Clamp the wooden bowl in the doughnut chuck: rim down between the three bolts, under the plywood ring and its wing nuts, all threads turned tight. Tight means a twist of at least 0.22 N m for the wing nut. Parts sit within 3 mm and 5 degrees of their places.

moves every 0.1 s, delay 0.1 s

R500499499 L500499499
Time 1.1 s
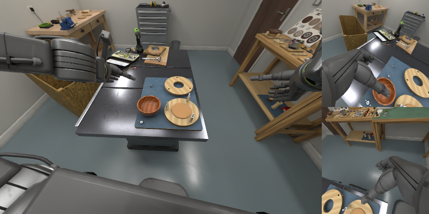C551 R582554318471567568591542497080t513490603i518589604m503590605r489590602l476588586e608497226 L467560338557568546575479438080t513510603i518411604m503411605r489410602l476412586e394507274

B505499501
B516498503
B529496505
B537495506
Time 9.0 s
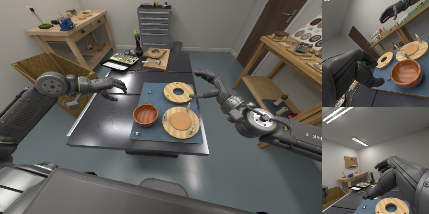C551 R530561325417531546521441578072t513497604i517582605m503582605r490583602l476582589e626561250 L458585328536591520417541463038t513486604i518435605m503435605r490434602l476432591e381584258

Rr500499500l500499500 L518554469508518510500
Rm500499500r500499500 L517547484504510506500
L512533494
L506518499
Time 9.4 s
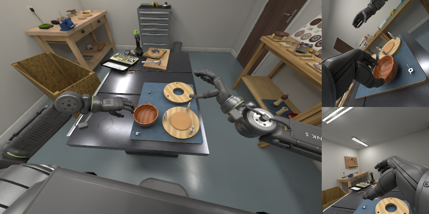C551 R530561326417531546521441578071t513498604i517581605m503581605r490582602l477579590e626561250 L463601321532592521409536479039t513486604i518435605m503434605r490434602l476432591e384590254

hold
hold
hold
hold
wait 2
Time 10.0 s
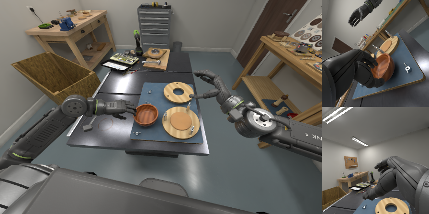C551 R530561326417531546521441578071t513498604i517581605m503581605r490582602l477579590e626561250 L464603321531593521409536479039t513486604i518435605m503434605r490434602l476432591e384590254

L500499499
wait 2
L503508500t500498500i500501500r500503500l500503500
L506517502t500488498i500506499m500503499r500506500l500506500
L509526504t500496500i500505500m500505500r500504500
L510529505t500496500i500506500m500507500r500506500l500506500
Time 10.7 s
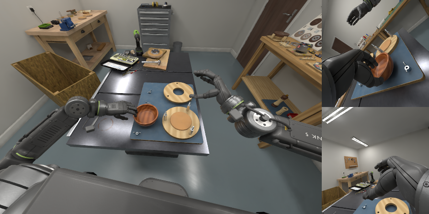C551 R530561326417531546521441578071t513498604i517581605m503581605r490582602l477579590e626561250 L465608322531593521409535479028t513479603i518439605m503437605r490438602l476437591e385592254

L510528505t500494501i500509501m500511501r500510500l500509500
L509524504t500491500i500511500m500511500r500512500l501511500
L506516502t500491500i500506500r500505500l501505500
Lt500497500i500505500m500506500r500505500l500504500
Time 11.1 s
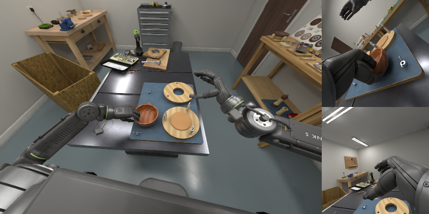C551 R530561326417531546521441578071t513498604i517581605m503581605r490582602l477579590e626561250 L468616324531593521409536479010t513472604i518450605m504449605r490449602l477448591e388596255

Lt500498500m500503500
Lt501491497i500507498m500503499l500502500
Lt502479491i499512494m500505497r500505500l500506500
Lt501485494i499509496m500503498
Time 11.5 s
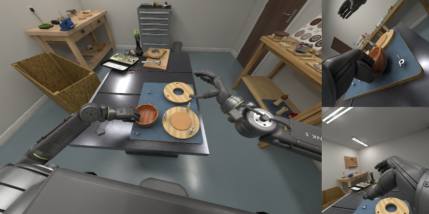C551 R530561326417531546521441578071t513498604i517581605m503581605r490582602l477579590e626561250 L469617324531593521409536479003t513468603i517452605m503454604r490453603l476450592e388596255

Lt502481491i499513494m500503498l501502500
Lt503475487i500517493m500504498l502503499
L500492499i500518492m500505498
L500478499t501474487i498519492r501505497l500502499
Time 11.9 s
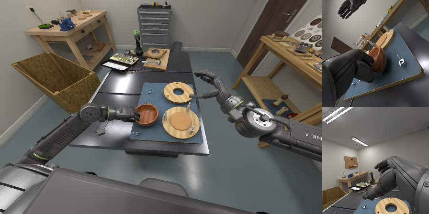C551 R530561326417531546521441578071t513498604i517581605m503581605r490582602l477579590e626561250 L469617324531593521409535479001t516467603i521452605m503455603r489455603l478452592e388596255

L500462499500500499500t499473486r501506497l498502500
L501448500498500497500t499475486i499519491r500504498
L504447501494499491500t499474485i501520490m501505497r500502499l500501500
L509455502488498483500t499471482i501522489m501507497r500502499l500502499
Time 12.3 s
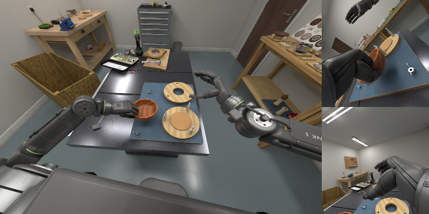C551 R530561326417531546521441578071t513498604i517581605m503581605r490582602l477579590e626561250 L469602324534592519410538478000t517466603i517452605m503455603r490458601l477454592e386591260

L512468503483497475500t500467478i499524487m501507496r501504499
L514477504479497471500t500466476i499525486m501508496r501504498
L515482505478496469500
L516484504477496469500t499466477l501501500
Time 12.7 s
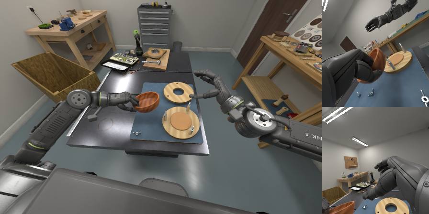C551 R530561325417531546521441578071t513498604i517581605m503581605r490582602l477579590e626561249 L474593325560580501425556465000t518465603i517452605m505456603r490459601l477455591e390597262

L517485504477496469500
L517485504477496468500
L517486504478496468500t497467477r500502499
L517486503478496469500
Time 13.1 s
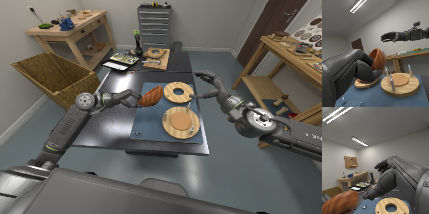C551 R530561325417531546521441578071t513498604i517581605m503581605r490582602l477579590e626561249 L481587326584552486450567445000t517465603i517452605m505456603r490459601l478455591e400608260

L517487503478496469500
L518486502477496469500e533525487
L518487502477496469500e535524485
L519487502477496469500e537523484
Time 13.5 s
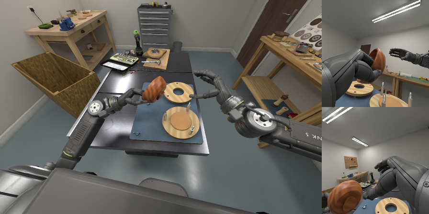C551 R530561325417531546521441578071t513498604i517581605m503581605r490582602l477579590e626561249 L486582327596520482473564428000t517465603i517452605m505456603r490459601l478455591e408615257

L518487502478496470500t496467477
L518487501479496471500
L516488501481496474500
L514490500484497478500
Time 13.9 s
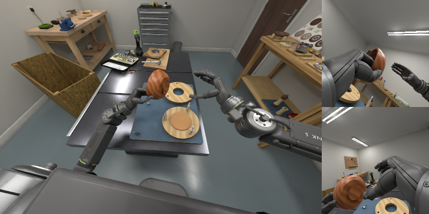C551 R530561325417531546521441578071t513498604i517581605m503581605r490582602l477579590e626561249 L493576328597478487499546411000t517465603i517452605m505456603r490459601l478455591e423623250

L509493500489498485500t495467478
L505496499494499492500
hold
hold
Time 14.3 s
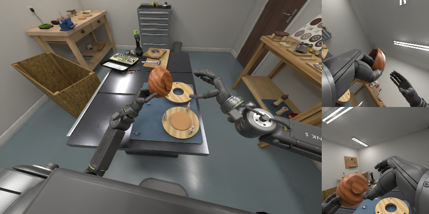C551 R530561326417531546521441578071t513498604i517581605m503581605r490582602l477579590e626561250 L495574329593465491506537407000t517465603i517452605m505456603r490458601l478455591e429625248

hold
hold
R489503503500500499500
R478506509500501499500t500502500i500498500m500498500r500498500l500502499
R463511516500502498500t500506501e479510547
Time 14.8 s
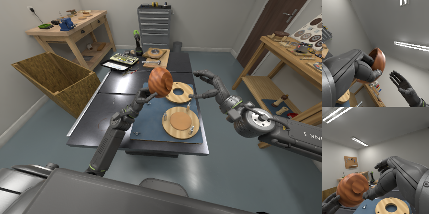C551 R529561326417531546521441578071t513498604i517581605m503581605r490582602l477579590e626561250 L495574329593464492506537407000t517465603i517452605m505456603r490458601l478455591e429625248

R454515521t500503500m500498500r500498500l499500500e470512556 L499499500500500499500t494467478l501501499
R454515520500502498500t500505500i500498500r500497500
R461513517t500515500i500492501m500496500r500495500l499499501 L499499499
R471510513t500502500i500496500m500496500
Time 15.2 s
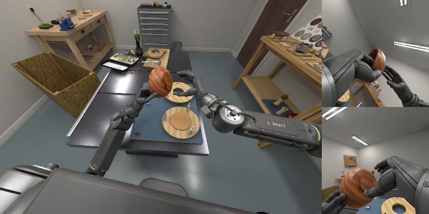C551 R514566333418533547521441578058t513506605i517576606m503578605r490577602l477577591e615566270 L495574329593464492506537407000t516466603i517452605m505456603r490458601l479455591e430625247

R479507510t500511499i500494500m500495500 Ll500499500
R487504506t500494499i500501499m500498500
hold
Ll499499500
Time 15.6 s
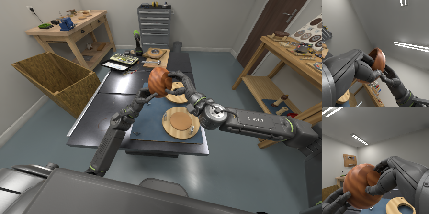C551 R509568337419533548522441578053t513508604i517574605m504574605r490575602l476577591e610569275 L495574329593464492506537407000t516466603i517452605m505456603r490458601l479454591e430625247

R499500499t500504500i500497500m500497500r500497500l500496501
Rt500512500i500490500m500492500r500492500l500490501
Rt500513500i500487500m500488500r500488500l500487500
Rt500511500i500488500m500494500r500488500l500490499
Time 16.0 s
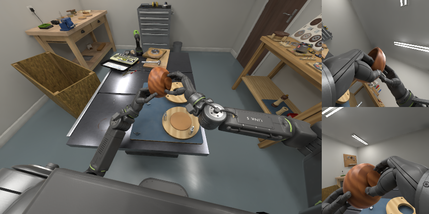C551 R508569337419533548522441578042t513513604i517567605m503569605r490567602l477566592e610569275 L495574329593464492506537407000t516466603i517452605m505456603r490458601l478453591e429625247

Rt501513498i500493499m500497499r500497500l500500499
Rt503531491i500486497m500493498r500499500
Rt504544481i500478494m500488497r500501500
Rt504541482i499477494r500496499
Rt504542480i499473492m501482495r500492498l500497500
Rl500495500
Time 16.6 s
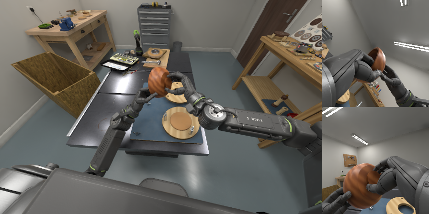C551 R508569337419533548521441578038t514517604i518566605m503569605r489564602l477566591e610569275 L495574329593464492506537407000t516466603i517452605m505456603r490458601l478453591e429625247

Rr501493499
Rt502536485i498477494m500484496r501495500 Lt495466477m499509495r501502500
Rt501531489i498480495m500486497r501496500
Lt497482491i500514494m499505497r500501499
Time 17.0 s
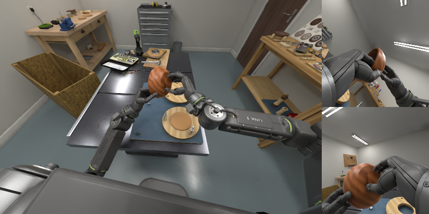C551 R508569337419533548522441578038t514517604i518566605m503569605r489563602l477561591e610569275 L495574329593464492506537407000t516466603i517452605m505456603r490458602l478453591e429625247

Ri499480496r501495499 Lt501500500i500501500m501500500r500500499
Lt500501500i500499500m501499500r499499499l500499500
Lt499501500i499498500m501498501r500498500l500498500
Rt500532489 Lt498501499i500498499m500498500r500497500l500497500
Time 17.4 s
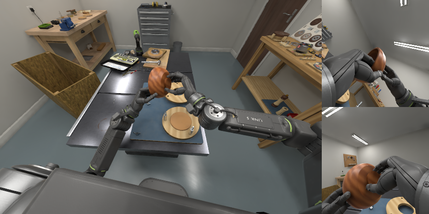C551 R508569337418533548522441578038t514516604i518565605m503568606r489562602l477561591e610569275 L495574329593464492506537407004t517468603i517450606m506454604r490457601l478453591e430626247

Lt499502500i500498500m500497500r500497500l500497500
Lt498510501i500491500m500491501r500489501l500492501
Rt499532489 Lt497512501i500489500m499490501l499491501
Lt497509501i501493500m499492501r500490501l499491501
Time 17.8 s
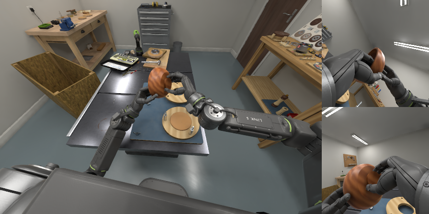C551 R508569337419533548522441578038t514515605i518565605m503568606r489562602l477561591e610569275 L495574329593464492506537407015t515474604i517444605m506448604r490449602l478446591e430626247

Lt498504500i501498500r500494500
Lt499501500i500501500m499498500
hold
R505497495 L492500503501500501500t500502500i500499500m499497500r500497500l500497500
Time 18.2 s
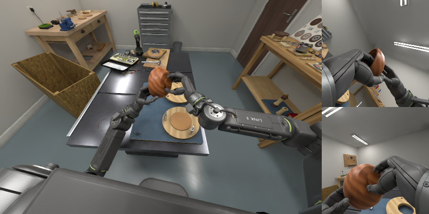C551 R508569337419533548522441578038t512515605i518564605m503568606r489562602l477561591e610569275 L495574329593464492506537407026t513480604i518440605m504442605r490441602l477440592e430626247

R516493490e514491486 L480500511
R523493489498500495500 L470501515506500506500t500502500
R525498494493500487500 L468502513513501515500i500499500m500499500
R520504499488499479500t502537485i499480494m501486496 L470502509520502523500
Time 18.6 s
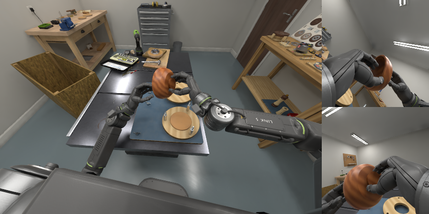C551 R514567334420538547519442579038t512515605i518564605m503568606r489562602l477561591e615563270 L488575333595470489503543410030t513482604i518439605m504439605r490439602l477437592e425624251

R513510501485499473500t503541482i499477494m501485496r501495499 L473503507523502527500e463481527
R508514499483499471500t504544478i499475492m501484495r501494499 L474503506525502528500e463478527
R506516495483500469500t505544479 L476503504525502529500
R506517491482500469500e485438509 L476503503526502529500
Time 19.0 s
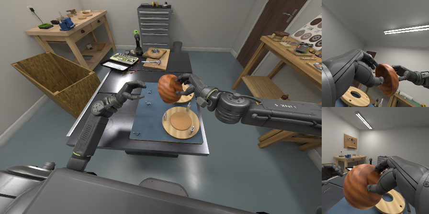C551 R519573334437568536502454589037t512516604i518564605m504568605r489563602l477561591e616545271 L479577335599505484484564424031t513482604i518439605m504439605r490439602l477437592e413617259

R506518488482500469500t504543480e479440510 L477503503525503529500
R506518487482499469500t503541482i499477494m500485496e473443511 L478503503525503529500i500501500
R506519487482499469500t503539484i499478494e469448512 L478503503525503530500
R506518487483499470500t502537485i499479494m500486496r502495499e466455513 L478503502526502530500
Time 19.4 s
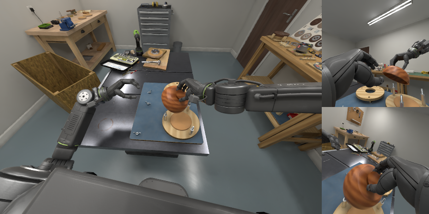C551 R521580330465592520488475596037t513516604i517564605m503568605r489562602l477561591e609527274 L472580336590542488459573446031t513483604i518439605m504439605r490439602l477437592e404609266

R506517488484500472500t502536486i500480495e465462514 L478504502526502529500
R505515491486500476500t502535487i500481495m501487497e467471513 L480504502525502528500
R504512493489500481500 L481504501524502528500
R502508496492500487500t501534487r501496499 L484504501521502525500t500499500
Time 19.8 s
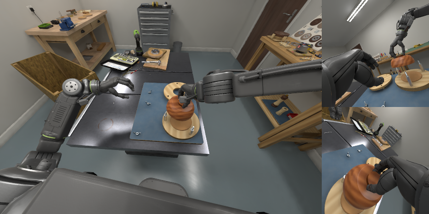C551 R524586327493600503483496599038t513516604i518564605m504568606r490563602l477561591e598516278 L464582338571570503434568468031t513483604i518440605m504439605r490439602l477437592e396601269

R501504497496500492500 L487503500517502521500
R501501498 L491502500512502514500
Rt502536486i498480495m500486496 L496501499507501508500
Rt503537485 L499500499
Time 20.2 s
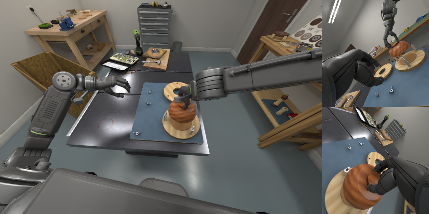C551 R525587326501600500483501599038t512516604i518564605m504568606r490563602l477561591e595514280 L460584338556581514421558480030t513482604i518440605m504439605r490439602l477437592e392596270

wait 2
Rt503538485i499479494
L501499498
hold
L502499498
hold
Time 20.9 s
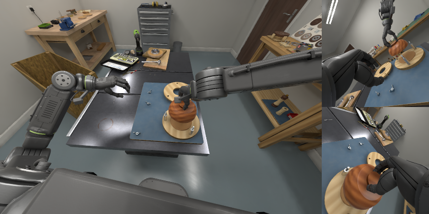C551 R524587326500600500483500599038t513516604i517564605m503568606r489563602l477561591e595514280 L460584338556582514421558480030t513482604i518440605m504439605r490439602l477437592e392596270

hold
hold
R501512498
R501525497501500498500
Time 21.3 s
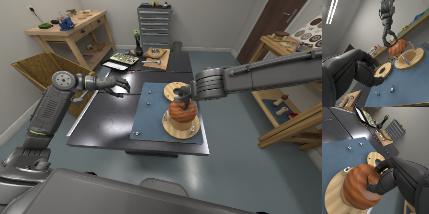C551 R525588326500600500483500599038t513516604i517564605m503568606r489563602l477561591e595515280 L460584338556582514421558480030t513482604i518440605m504439605r490439602l477437592e392596270

R501538496501500497500
R501542496502500496500e491522519
R501537497e492520516
R501529497e494516512
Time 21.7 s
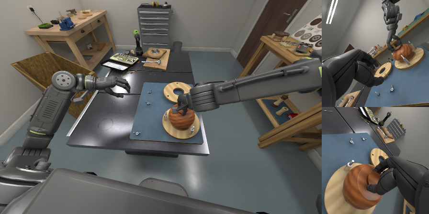C551 R525601325504600501483500599038t513516604i517564605m503568606r489563602l477561591e593522285 L460584338556582514421558480030t513482604i518440605m504439605r490439602l477437592e392596270

R501520498
R501516498t502530490i500484496m501489497r501497500
R501510498t500511498i500494499m500496499r500499500
Rt500499500i500501500m500501500r500501500l500501500
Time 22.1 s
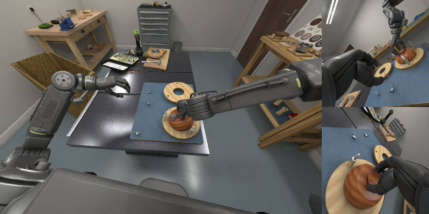C551 R525607325505600501483499599038t513515604i518565605m503568605r489563602l477561591e592525288 L460584338556582514421558480030t513482604i518440605m504439605r490439602l477437592e392596270

Rt500499500i499501500m500501500r500501500l500502500
Rt500499500i500502500m500502500r500502500l500503500
Rt500498500i500503500m500503500r500502500l500503500
Rt501494500i500507500m500505500r500506500l500507500
Rt501489500i500511500m500508500r500509500l500510500
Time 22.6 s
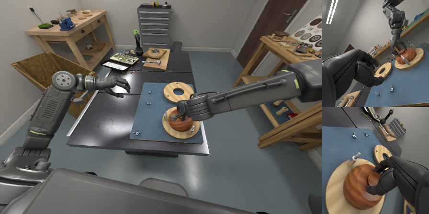C551 R525607325504600502483499599043t512512604i517566605m503571605r489566602l476565591e592526288 L460584339556582514421558480030t513482604i518440605m504439605r490439602l477437592e392596270

Ri500512500r500506500
Rt501491500i501509500m500505500r500502500l501502500
Ri501501500l501500500
Rt500499500i500495500m500496500l500501500 L501499498
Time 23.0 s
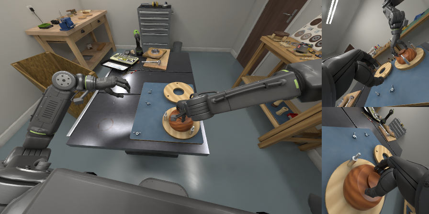C551 R525607325504600501483499599061t512505604i518579605m503577605r489573602l477573591e592526288 L460584338556582514421558480030t513482604i518440605m504439605r490439602l477437592e392596270

Rt500502500m500495500
Ri500495500
Rt500508500m500499500
Rt501519499i500491500m500497500
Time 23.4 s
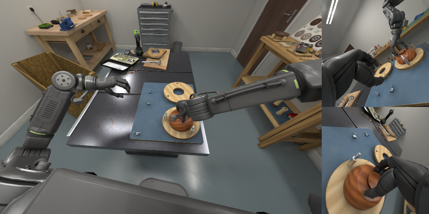C551 R525607325505600502483499599057t512504604i518574605m503574605r489573602l477574591e592526288 L460584338556582514421558480030t513482604i518440605m504439605r490439602l477437592e392596270

Rt502528496i500487499m500494499
Rt501519498
Rm500494499r500491500l500492501
Rt501509499i500496500m500496500r500492500
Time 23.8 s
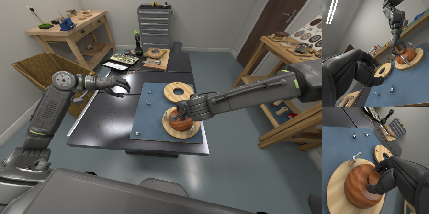C551 R525607325504600501483499599039t513516604i518566605m503570605r489572602l477574591e592526288 L460584339556582514421558480030t513482604i518440605m504439605r490439602l477437592e392596270

Rt500501500i500501500m500500501r500498500l500499501
Rt500492501i500507501m500504501r501507500l500506500
Rt500489500i500509500m500505500r501508500l501507499
Rt500488500i500509500m500505500r500506500l501505499
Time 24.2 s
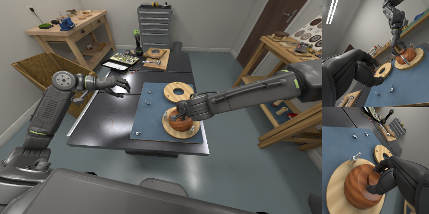C551 R525607325504600501483499599044t513513604i518569605m503572606r489571602l476573592e592526288 L460584339556582514421558480030t513482604i518440605m504439605r490439602l477437592e392596270

R501502499t500488500i500507500m500502500
Rt500489500i500502500
Rt500491500i500499500
R501495498t500492499i500499500m500502500r500502500l499503499
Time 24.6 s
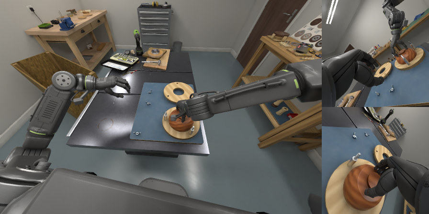C551 R525607325504600501483499599060t512502605i518576605m503575605r489575602l478575592e592526288 L460584338556582514421558480030t513482604i518440605m504439605r490439602l477437592e392596270

R501482498t500496499
R502469505500499500500t501500500i500503500m500505500r500504500l499504498
R504462516t500502501m500503500e505476486
R508469534500498501500t500499501i500506500m500505500r500505500l500505498e503484490
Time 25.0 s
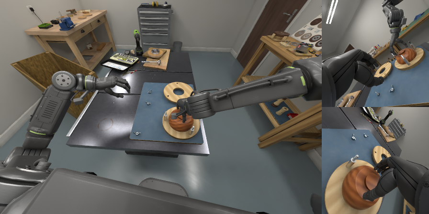C551 R525603325504600501483499599067t513497604i518576605m503577605r489577602l477577591e592523286 L460584338556582514421558480030t513482604i518440605m504439605r490439602l477437592e392596269

R512483553499497502500r500504500e500498499
R516497568499496503500t500496500i500505500m500505500r500506500l500507497e497511508
R518505576499496503500t500497500i500503500m500504500e492519515
R517513573500496503500t500495499i500505499m500506500r500506500l500505498e487524519
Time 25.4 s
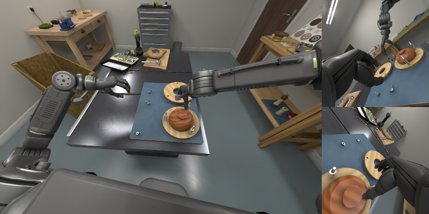C551 R528596344503600500479501598076t512495605i518584605m503583605r489584602l477583588e592522286 L460584338556582514421558480030t513482604i518440605m504439605r490439602l477437592e392596270

R515522563501496502500
R511528546501497502500t500496499i500503499m500504500r500504500l499503498
R507531526
R504526511
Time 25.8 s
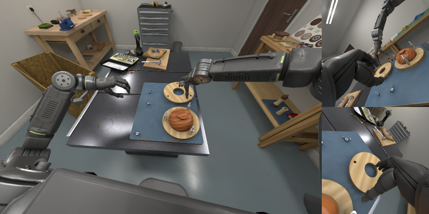C551 R533603364500600499475501597080t512490603i518588604m503589606r489590602l477585587e588531292 L460584338556582514421558480030t513482604i518440605m504439605r490439602l477437592e392596269

R502516502
R501507499
hold
hold
